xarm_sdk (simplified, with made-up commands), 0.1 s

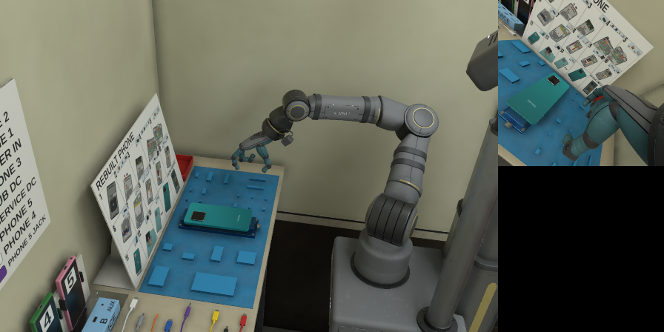R 420 -142 133, -1 13 -99, 100 0 -1, 40, tips 13 3 98, 13 75 98, 5 37 62. Base. Camera 265 979 928, 12 -81 -57, -99 -16 3
arm.set_servo_cartesian([419.7, -142.0, 133.4, -179.3, -7.2, 89.9])
arm.set_gripper_position(423)
arm.move_thumb(12.9, 3.2, 97.6)
arm.move_index(12.6, 75.5, 98.4)
arm.move_middle(5.4, 36.6, 62.3)
base.move(0.0, 0.0, 0.0)

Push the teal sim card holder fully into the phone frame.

finish()
